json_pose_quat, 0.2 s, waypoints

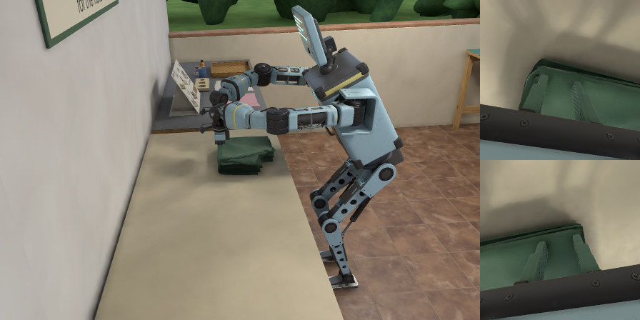R 643 -66 885, 3 0 -100, 1 -100 0, 40. L 642 125 885, 3 0 -100, 0 -100 0, 37. Base. Camera 619 1917 1764, -3 -89 -46, -100 5 -3
{"right": {"position": [0.643, -0.066, 0.885], "rotation": [0.002, 1.000, 0.003, 0.017], "gripper": 0.040}, "left": {"position": [0.642, 0.125, 0.885], "rotation": [0.002, -1.000, 0.000, -0.015], "gripper": 0.037}, "base": [0.000, 0.000, 0.000]}

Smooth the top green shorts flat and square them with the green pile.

{"right": {"position": [0.637, -0.077, 0.913], "rotation": [0.001, 1.000, 0.004, 0.015], "gripper": 0.045}, "left": {"position": [0.640, 0.115, 0.906], "rotation": [0.004, -1.000, -0.001, -0.013], "gripper": 0.039}}
